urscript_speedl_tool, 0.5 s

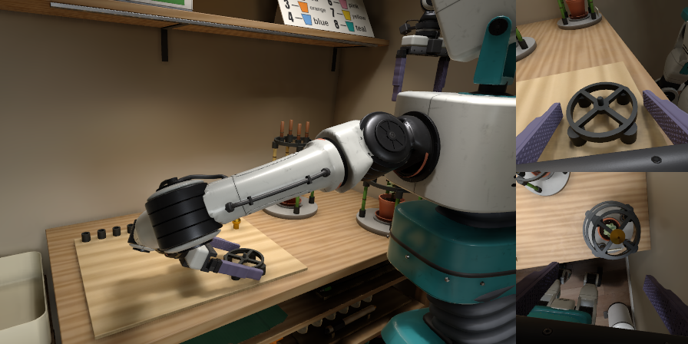R 466 52 1022, 0 100 0, 96 0 28, 128. L -12 451 757, 80 44 41, 45 0 -89, 122. Base. Camera 483, 1 28 96, 100 -5 0

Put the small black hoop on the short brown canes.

speedl(in_tool([0.000, 0.000, 0.000, 0.00, 0.00, 0.00]), a=5) # right
rq_move(0) # right
speedl(in_tool([0.001, 0.000, 0.000, 0.00, 0.00, 0.00]), a=5) # left
rq_move(80) # left
set_base([0.000, 0.000, 0.000])
